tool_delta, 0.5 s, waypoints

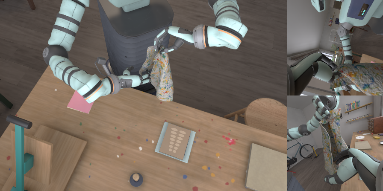R -9 715 472, 29 50 82, 94 0 -33, 45, tips 13 10 105, 18 69 105, 3 68 105. L 57 575 456, -59 78 -20, 74 43 -52, 0, tips 13 -33 103, 16 -46 105, 3 -46 105. Camera 968, 1 89 46, 100 -1 0

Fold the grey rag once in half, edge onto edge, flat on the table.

R500506513t500500500i500500500m500500500 L500500500500500500499t501488495i501510496m501505497
